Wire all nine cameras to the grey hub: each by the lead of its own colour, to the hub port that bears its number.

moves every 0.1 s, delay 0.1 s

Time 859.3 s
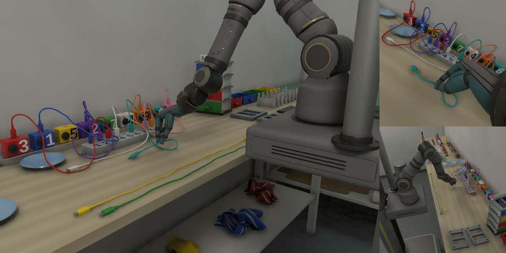C515 R482572480476593471423500564000t514532605i515544606m505538553e554463490

R518512522
R516510519
R512507514
R508504510
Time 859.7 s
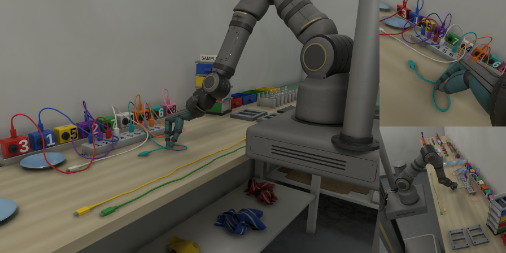C515 R488576487476593471423500563000t514532605i515544606m505538553e558465497

R505502506
hold
hold
R500500501
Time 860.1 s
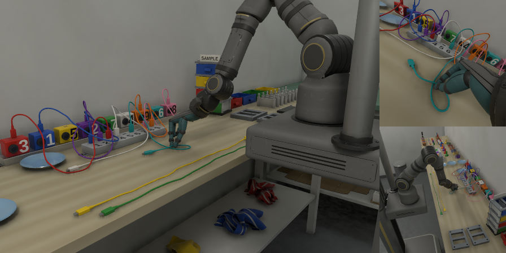C515 R490577489476593471423500564000t514532605i515544606m505538553e559466499

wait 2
Rt500510497
Rt500506498i500495498m500500502
Rt500498499i499504500m500499506
Rt499492500i498511500
Rt500491500i499512500m500500505
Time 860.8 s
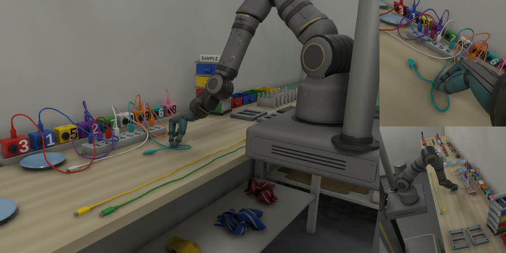C515 R490577489476593471423500564000t513532605i514545606m505537556e559466499

Rm500500504
Ri500504500
Rt500499500
Rm500500501
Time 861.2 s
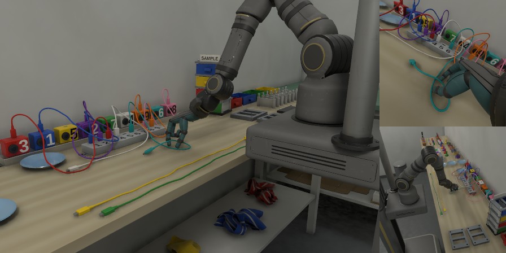C515 R490577489476593471423500564011t513523605i513556606m505537562e559466499

hold
R500499500
R500495500500501500500
R500490498500503500500
R498483495499509499500
R496476490498516498500
